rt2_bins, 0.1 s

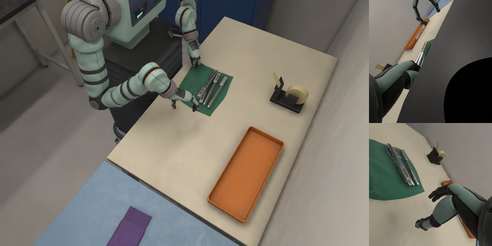R 353 -175 73, 0 1 -100, 88 47 0, 60, tips 13 3 104, 18 76 105, 3 76 105. L 251 70 17, 2 -1 -100, -85 53 -3, 0, tips 12 -35 106, 17 -43 106, 2 -40 106. Base. Camera 659 -655 883, -28 44 -85, 85 53 -1

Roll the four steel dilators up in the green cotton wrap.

0 128 128 128 128 128 128 64 128 128 128 128 128 128 128 128 128 128 128 127 129 129 126 255 128 128 128 128 128 128 128 128 128 128 128 128
